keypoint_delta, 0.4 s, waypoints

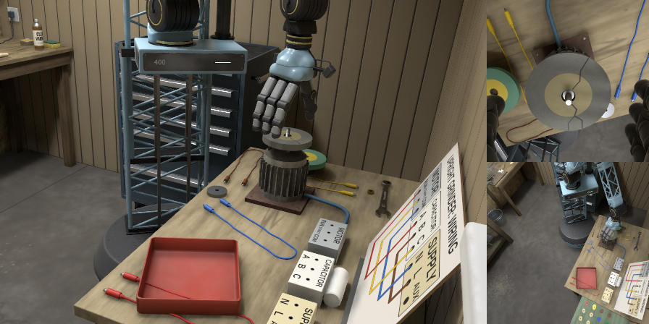R 139 357 1092, -1 100 0, -68 0 -73, 152, tips 0 -89 176, 30 87 179, 0 87 179, -30 87 178. Base. Camera 575, 3 40 91, 100 -7 0

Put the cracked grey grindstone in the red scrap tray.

R499537500494500491508500507t500505500i500495500m500495500r500495500 B500500500
